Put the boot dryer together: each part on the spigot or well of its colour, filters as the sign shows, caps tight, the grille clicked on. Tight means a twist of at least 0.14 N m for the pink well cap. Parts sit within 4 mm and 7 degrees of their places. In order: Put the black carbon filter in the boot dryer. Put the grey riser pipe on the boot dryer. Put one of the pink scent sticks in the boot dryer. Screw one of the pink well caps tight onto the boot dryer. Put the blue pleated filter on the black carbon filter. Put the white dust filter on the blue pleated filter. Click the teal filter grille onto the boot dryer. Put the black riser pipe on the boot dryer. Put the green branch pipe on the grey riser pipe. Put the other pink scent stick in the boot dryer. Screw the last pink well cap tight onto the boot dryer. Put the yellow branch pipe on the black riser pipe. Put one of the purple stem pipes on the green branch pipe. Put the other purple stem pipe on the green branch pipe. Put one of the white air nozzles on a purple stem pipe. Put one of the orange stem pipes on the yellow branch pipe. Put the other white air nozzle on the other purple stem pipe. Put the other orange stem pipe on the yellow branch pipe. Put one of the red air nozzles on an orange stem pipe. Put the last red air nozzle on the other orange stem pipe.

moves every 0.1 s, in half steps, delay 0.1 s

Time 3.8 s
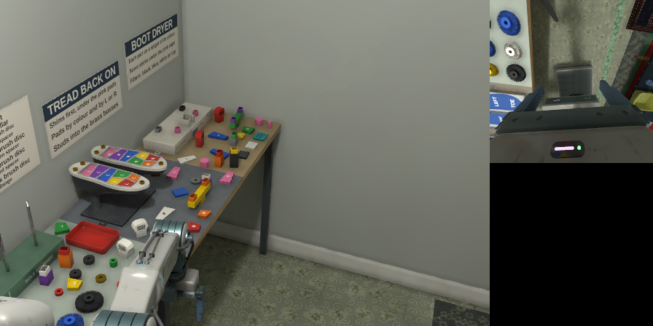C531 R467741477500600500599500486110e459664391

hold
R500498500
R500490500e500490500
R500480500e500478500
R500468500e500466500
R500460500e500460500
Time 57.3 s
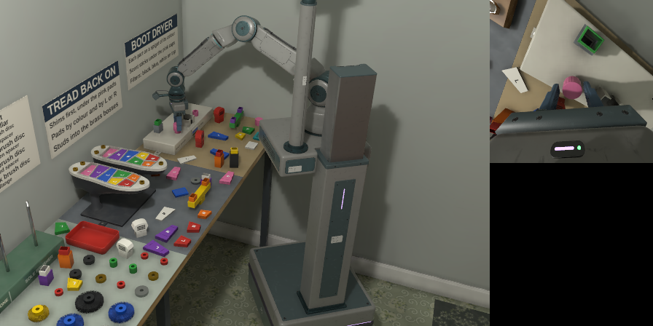C531 R436773772500600501460499592047e506661766

R502500502502388500500
R500500500500386500500
R500498500500386500500
R500500500500388500500
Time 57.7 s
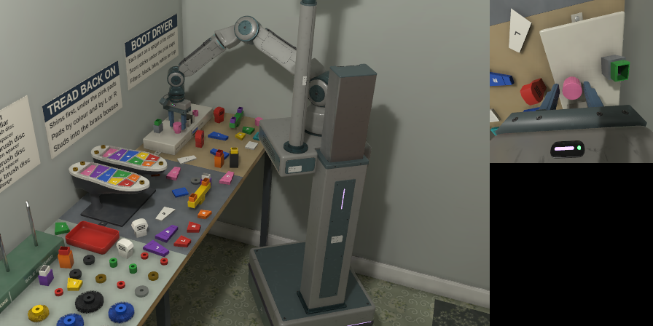C531 R436773772500600501407500536047e508664772

R500500500500388500500
R500500500500388500500
R500500502500388500500
R502498500500388500500e513524530
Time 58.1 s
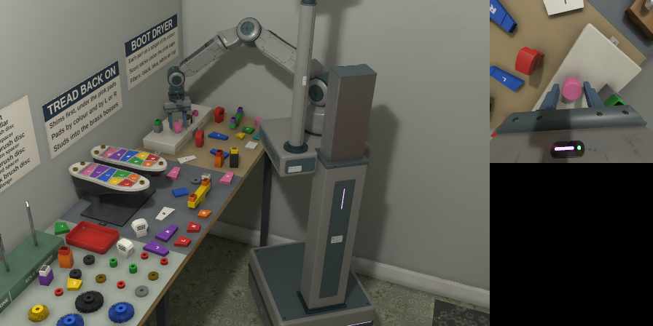C531 R436773772500600501409500459047e510668778

R500500500500386500500
R500500500500394502500e513530530
R500500500500432502500
R502498500500472500500
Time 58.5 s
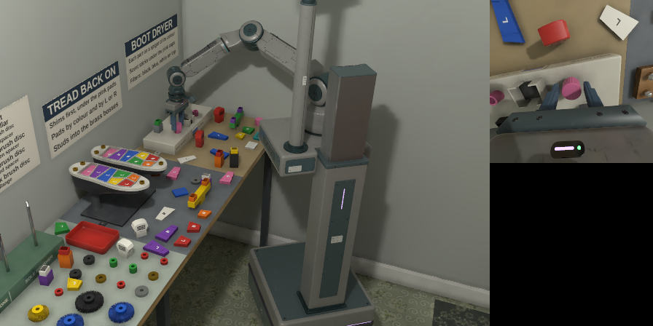C531 R436773772499600501462500408047e513673784

hold
R500500498500500500482
hold
hold
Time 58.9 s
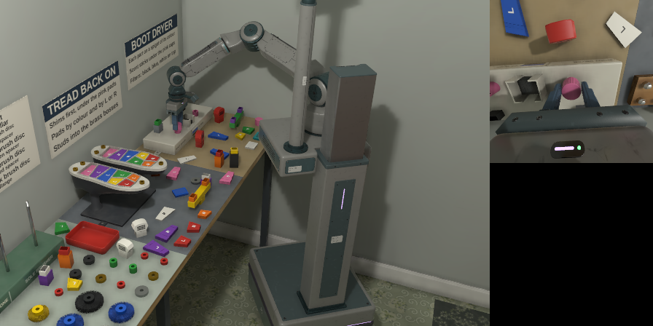C531 R436773772500600501467501406035e513674785

hold
R500500500500508500500
R500500500500544500494
R500500500500584500500
R500500500500608500500
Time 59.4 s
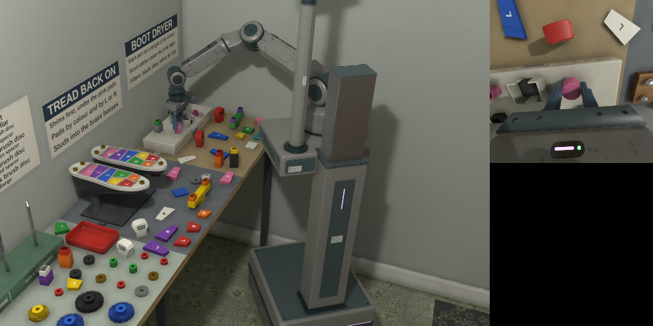C531 R436773772499600501456500410035e513673784

R500500502500612500500
R500500502500614500500e493482481
R502500502498614500500
R502500502498612500500
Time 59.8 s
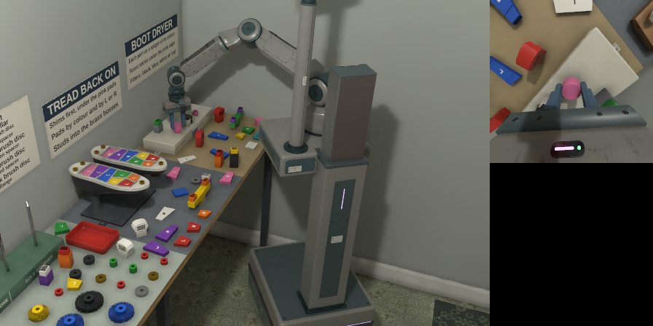C531 R436773772500600501406500466035e511669780

R502500502500612500500
R502500502500614500500
R504500501500614500500
R504500501500612500500
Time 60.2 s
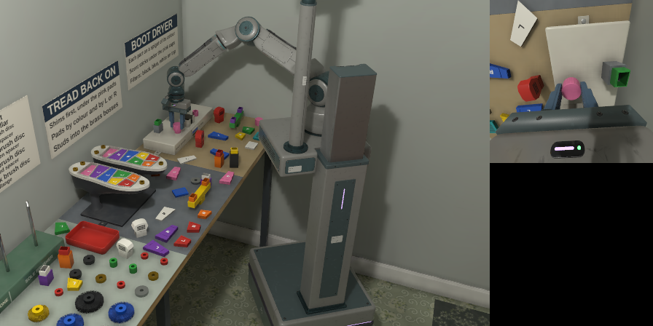C531 R435773772500600501410499543035e509665774

R504500501500612500500
R506500499500612500500
R506500499500612500500
R506500499500614500500
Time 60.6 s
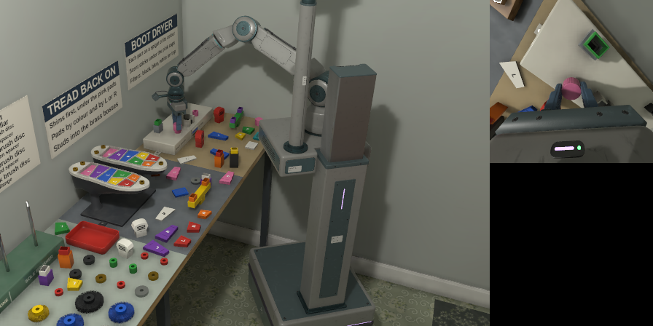C531 R435773772500600501467499594035e506662768

R506500499498614500500
R506500499498612500500
R506500497498612500500
R506500497498612500500e491492471
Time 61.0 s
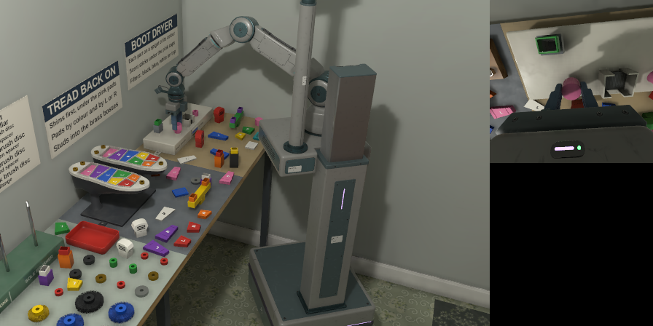C531 R435773773499600501544499590035e504660761

R506500497498612500500
R506500497498612500500
R505500495498614500500
R505500495498614500500
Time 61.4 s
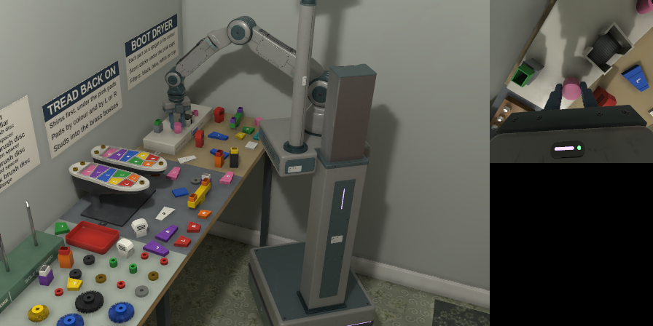C531 R435773773500600501595500532035e502659754

R505500495498612502500
R503500495498612502500
R503500495498612500500
R503500495500612500500
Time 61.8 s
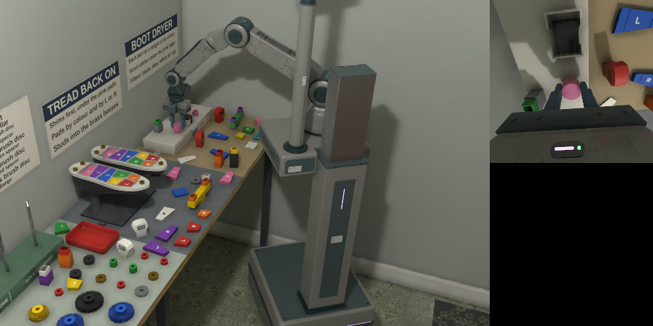C531 R436773773500600501589500455035e499658747

R501500496500612500500
R501500496500612500500
R502500498500612500500
R502500498500614502500
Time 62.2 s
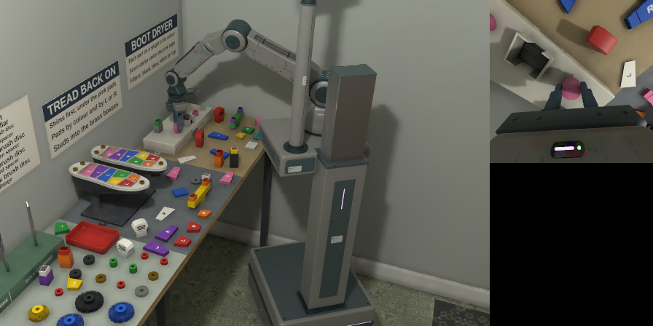C531 R436773773500600501531501405035e497659739

R502500498500608502500
R502500498500572500500
hold
R500500500500508500493
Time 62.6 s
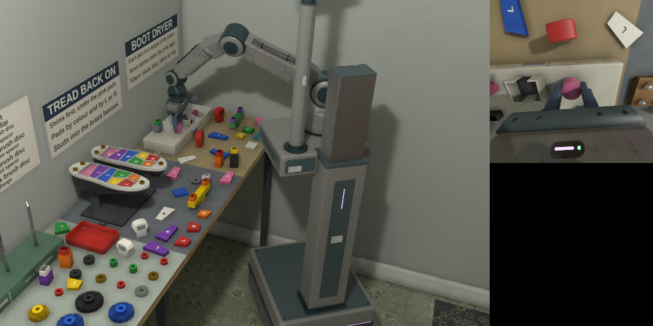C531 R436773772499600501465501406036e495661733

hold
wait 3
R502500500500504500514
hold
hold
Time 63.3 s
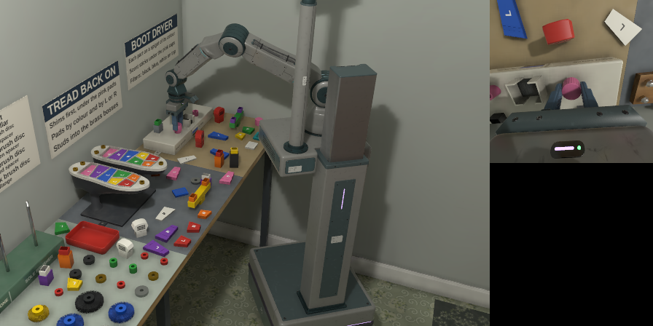C531 R436773772499600501463501407037e495661733

hold
R500488500500500500500
R500470500500498500500e503488483
R504460501500490500512e507482481
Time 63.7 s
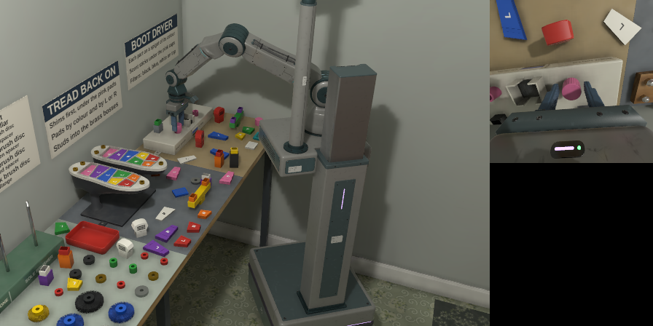C531 R436772772500600501462501408049e495661733

R512468500500476500500e510476490
R523482506500462500500
R534488510500450500500
R542494511500442500500
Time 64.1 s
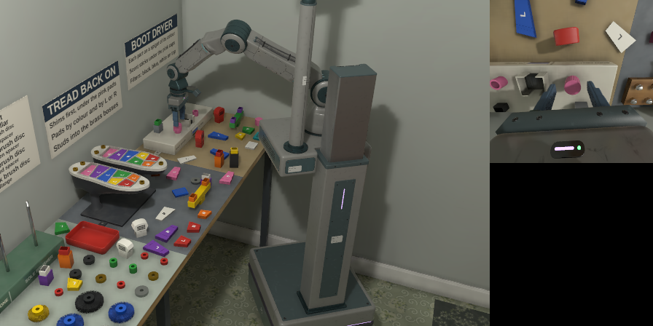C531 R438766773499600501476501403061e497656731

R542494509500436500500
R540496509500436500500
R540496509500436500500
R540496511500436500500
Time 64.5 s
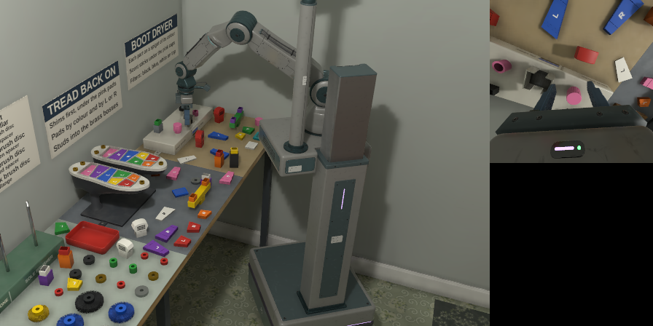C531 R446765775499600501519501402061e502649736

R540496509498434500500
R540496509498434500500
R540496509500436500500
R542496509500436500500
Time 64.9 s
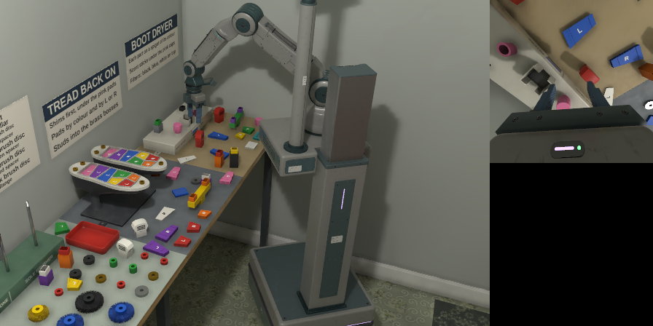C531 R454764777499600500561501420061e507643743

R542494511500438500500
R540492511500446500500
R534494508500458500500
R523496504500472500500
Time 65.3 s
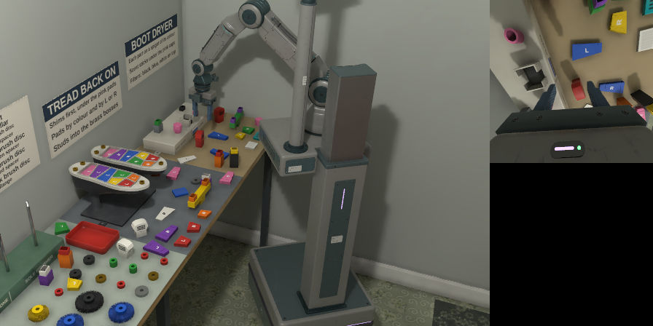C531 R463763779499600500588501453061e513639748

hold
hold
hold
hold
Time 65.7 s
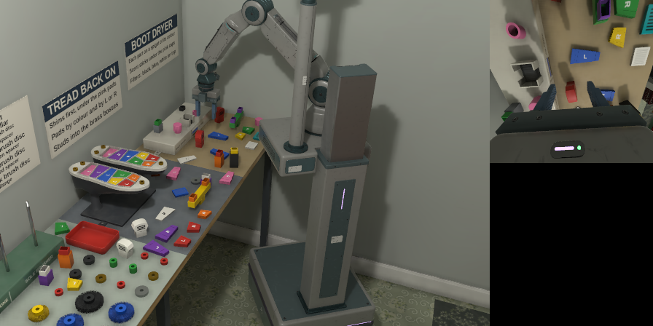C531 R466762779499600500593501464061e516637750

B499500506
B497500516
B494500530
B491500543
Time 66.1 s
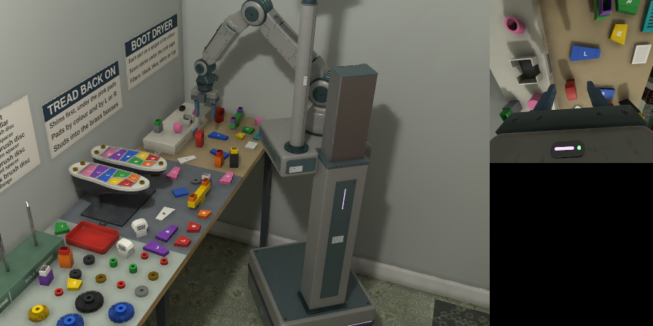C531 R464763776499600499594501466061e515637749

R499500496 B489499554
B487499563
B486499570
B484499575
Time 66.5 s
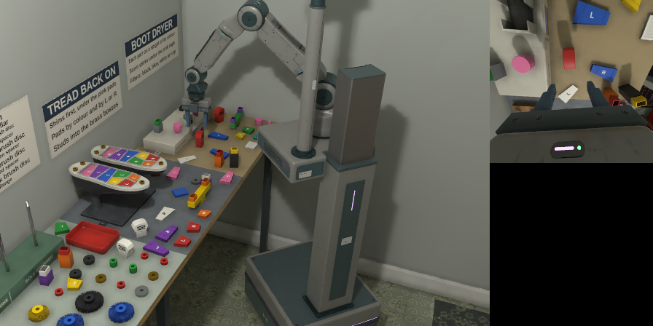C531 R457763752499600499598501481061e511637734

B483499580
R500498498500498500500 B483499584
B483498586
B483498585
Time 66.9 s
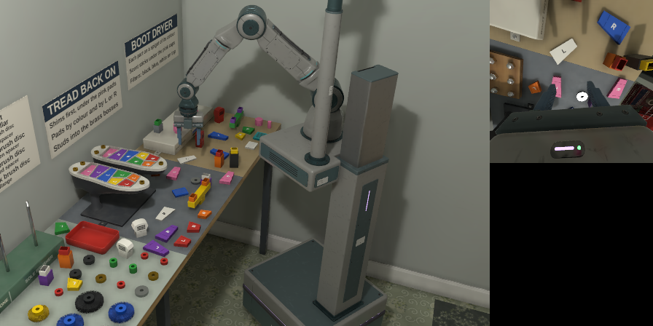C531 R452762715500600499600501504061e510637711

B483499580
B484499574
B486499568
R500500502 B488499561
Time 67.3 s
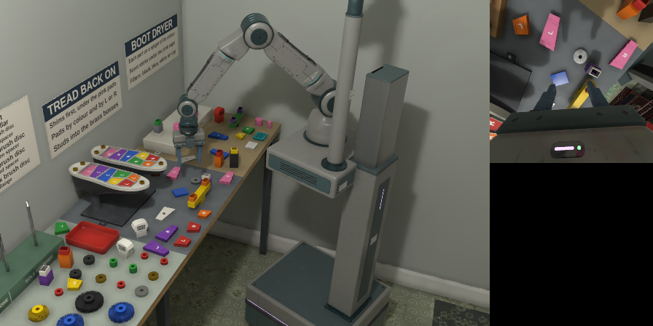C531 R457762680500600499596500527061e513637688

R500500502 B490499551
B492499540
R501500504 B494499528
R498500502500502500500 B496499516
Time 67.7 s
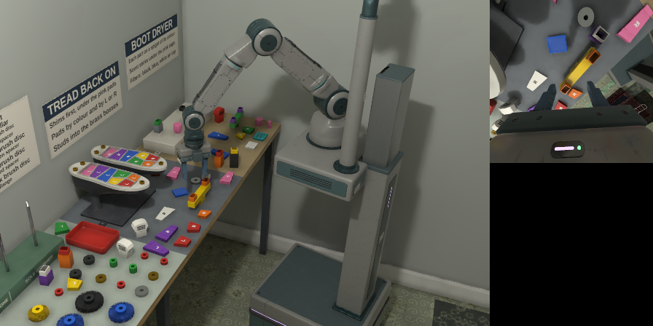C531 R463762658500600499592501540061e519637673

R499500504
hold
hold
hold
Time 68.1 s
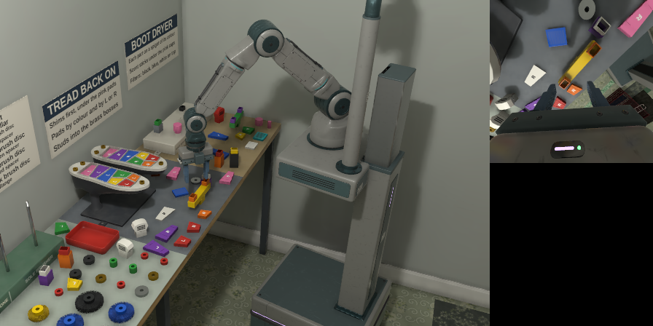C531 R464763656500600499591500541061e520637670

hold
R504504511502488500500 B500500500
R508508523502472502500
R510512535505456503500
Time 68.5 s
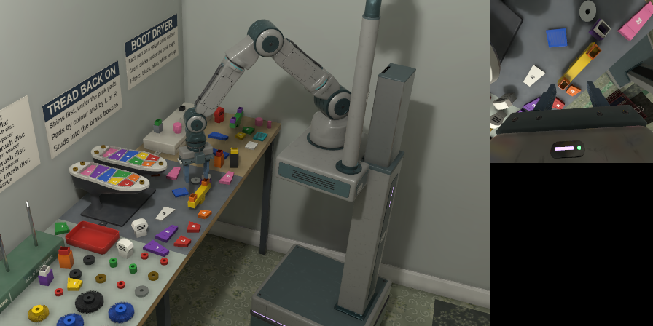C531 R464763658500600500589500546061e520637671

R507514539505446505500
R501518540505440505500
R495520541505436505500
R490520538505436505500
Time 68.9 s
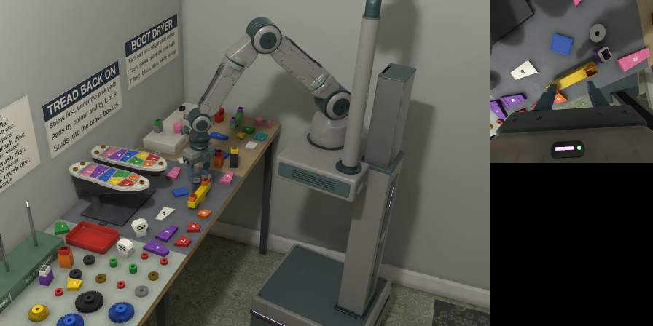C531 R465766665496600503565501576061e519637676

R486518535503436508500
R479518532503436508500
R472518527501436508500
R467516522501436508500
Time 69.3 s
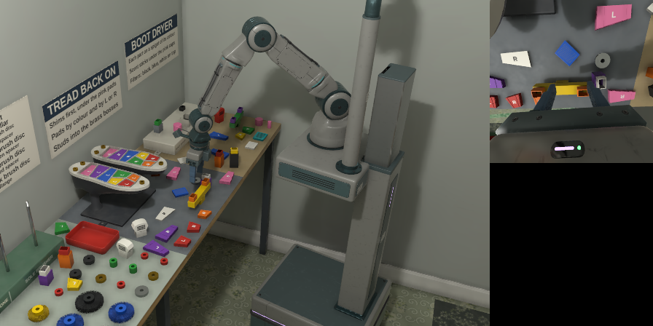C531 R462770672490599502525500597061e515638683

R462516517501438508500
R459516511499438508500
R459518507499440508500
R466520504499450506500
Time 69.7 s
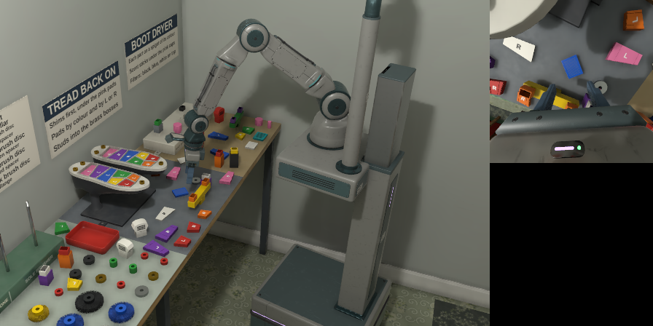C531 R454774675485599497481500598061e510642692

R475522498499462504500
R487526498498478502500
R496530501
R500522500
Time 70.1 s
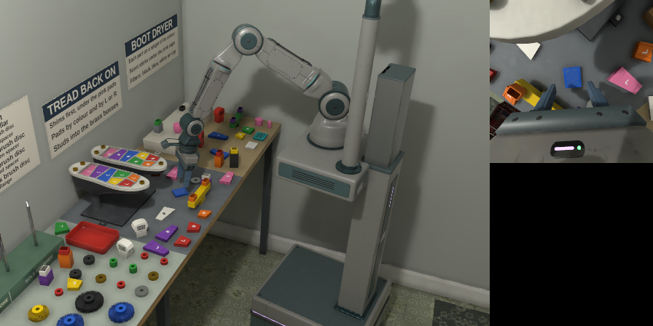C531 R450779675484598493458500591061e506648699

R502514498
R500504500
hold
hold
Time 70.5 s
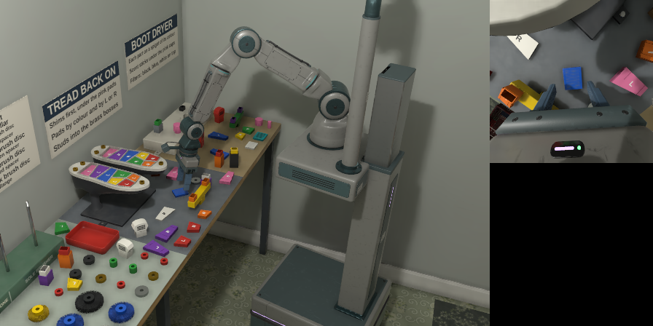C531 R450781675484598493458500591061e504651699

hold
R492518499500498500491
R486536498500496500500
R486546498
R491538497
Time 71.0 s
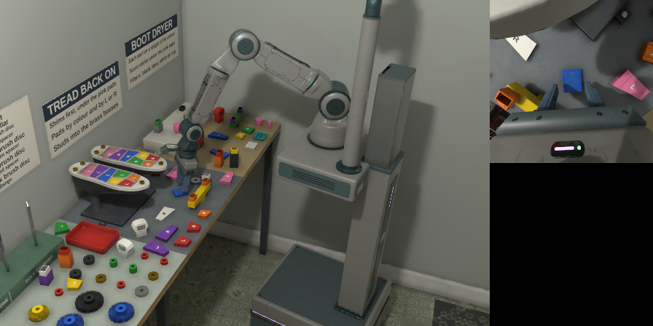C531 R448785675484598493457500590052e502654699

R496522499
hold
hold
R500500500500500500485
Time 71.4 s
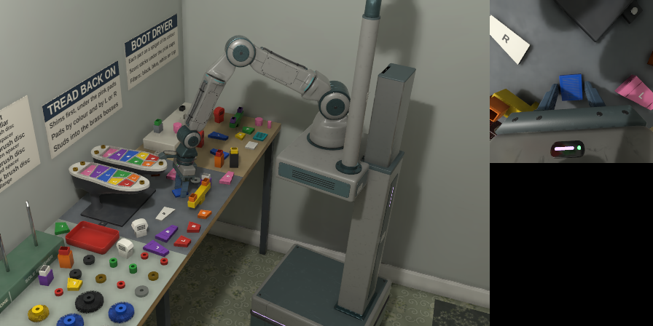C531 R447790675484598493457500590052e500658698

hold
R500500500
hold
hold
R500500500500500500495
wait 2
R500478500
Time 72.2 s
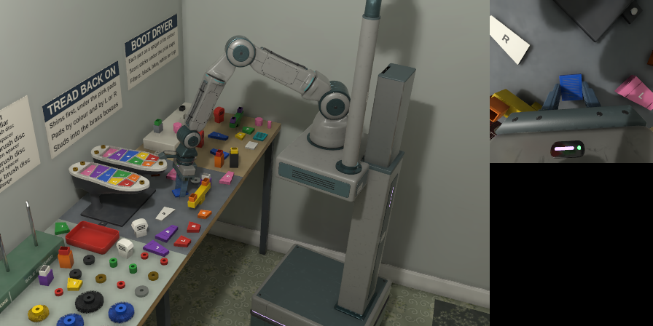C531 R447790675484598493457500590041e500658698

R501456504
R496450525500494500500
R490462550500488500500
R481474580498480500500
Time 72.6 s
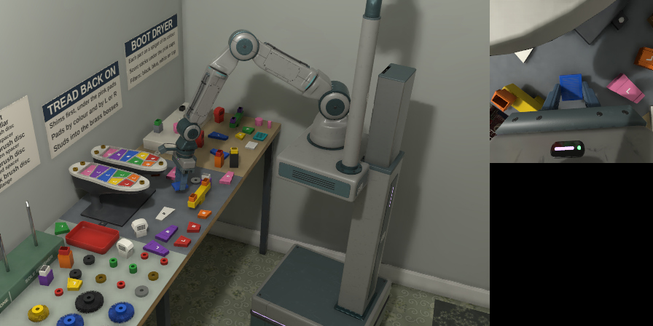C531 R447783678484598492454500589041e503654700

R476480599498474500500
R475484614500470500500
R473486614500470500500
R475486612500468500500
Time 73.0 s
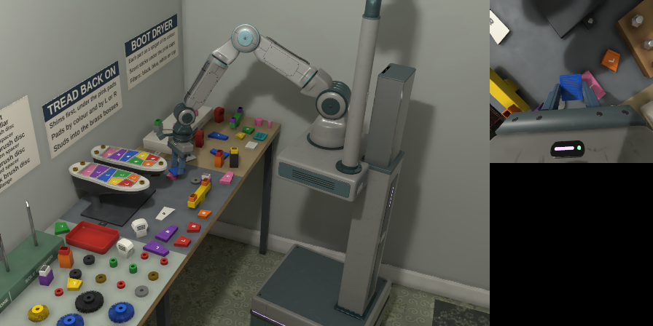C531 R442779698486598489439500579041e505655720

R475486612498468502500
R475484614500468502500
R475484614500468500500
R475482612500468500500
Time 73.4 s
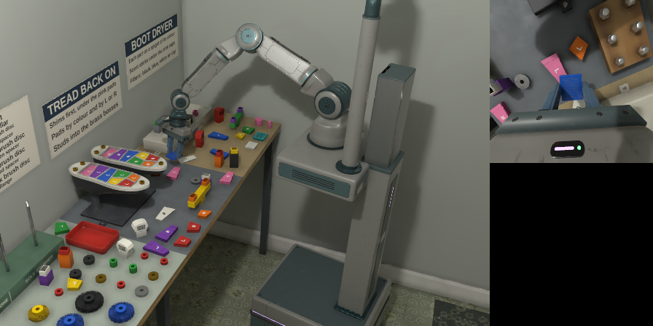C531 R437776721488598486423500564041e510661740

R475484612500468500500
R475484612500470502500
R476486608500472502500
R479494593500478502500
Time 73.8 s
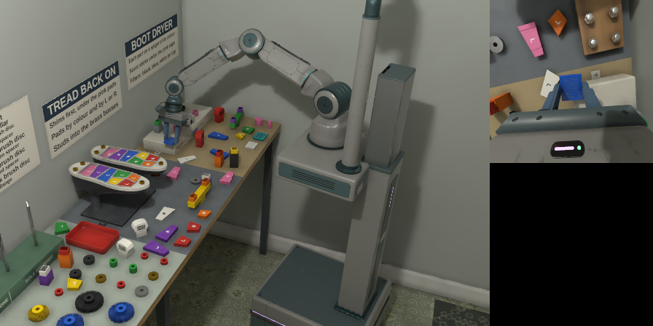C531 R432772744492598483411500545041e513671752

R486506569500482500500
R493522540
R496530515
R500528500
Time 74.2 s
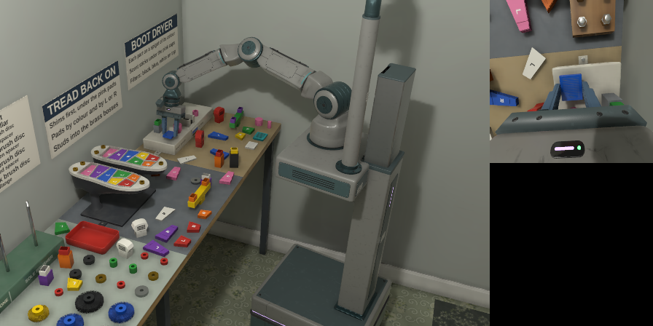C531 R429774756494598482407501536041e513680756

R500518498
R500510500
R500506500
hold
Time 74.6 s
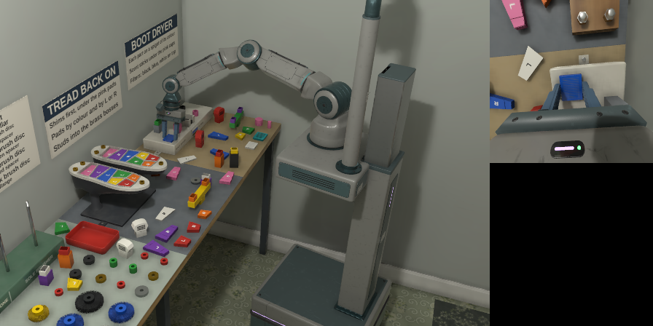C531 R429778756494598483407500536041e512683755

hold
hold
R500504500500500500514
hold
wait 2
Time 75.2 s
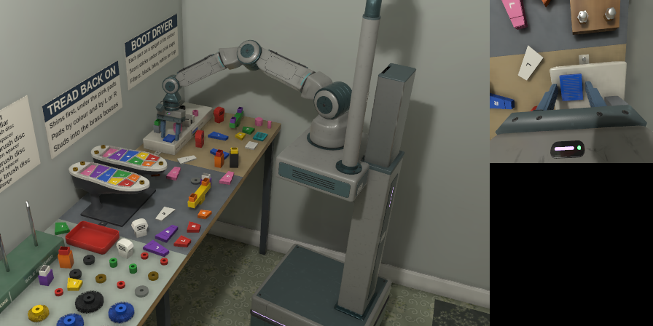C531 R429778756494598483407500536055e512683755

R498490500502500500500
R498468500506500499500
R500448500515500495506e495460483
R502438500527500489500
